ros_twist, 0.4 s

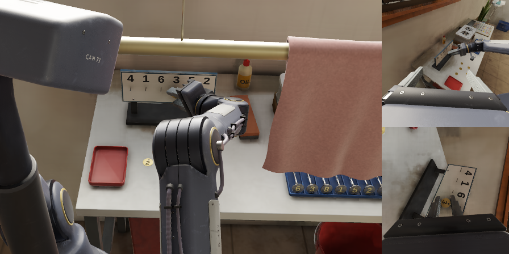R 520 313 112, 14 90 -41, -18 43 88, 24. L 253 429 336, 79 -22 -57, -26 -97 2, 110. Camera -147 -341 918, 54 48 -70, 70 -71 5

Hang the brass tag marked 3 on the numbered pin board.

right_twist: {linear: {x: 0.019, y: 0.021, z: -0.009}, angular: {x: 0.00, y: 0.00, z: 0.00}}
right_gripper: {position: 0.021}
left_twist: {linear: {x: 0.000, y: 0.000, z: 0.000}, angular: {x: 0.00, y: 0.00, z: 0.00}}
left_gripper: {position: 0.110}
